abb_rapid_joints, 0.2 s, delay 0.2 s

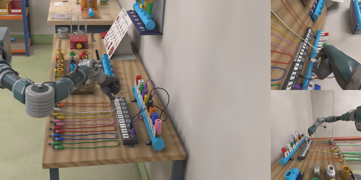R joints 83 55 -86 114 58 -52 -14, 580 -123 147, 52 -27 -81, 36 93 -8, 2, tips 18 35 107, 18 58 109, 7 45 62, -10 44 56, -22 42 51. Torso joints 646. Base. Camera 369 -1564 915, 18 88 -44, 98 -18 5
MoveAbsJ [83.1,55.2,-85.6,114.3,58.4,-52.0,-13.7], vmax, fine, tool0;
g_MoveTo 1.5;
Set_thumb [17.8,35.1,106.5];
Set_index [18.1,58.1,108.9];
Set_middle [6.6,45.2,62.3];
Set_ring [-9.8,43.6,55.5];
Set_little [-21.8,41.7,50.7];
Set_torso [646.3];
Set_base [0.0,0.0,0.0];

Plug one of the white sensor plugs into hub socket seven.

MoveAbsJ [76.7,55.2,-83.9,108.5,34.7,-44.8,-8.7], vmax, fine, tool0;
g_MoveTo 0.0;
Set_thumb [21.9,62.6,86.0];
Set_index [25.2,31.5,86.5];
Set_middle [6.8,45.0,61.5];
Set_ring [-9.9,43.7,55.4];
Set_little [-21.7,42.4,49.9];
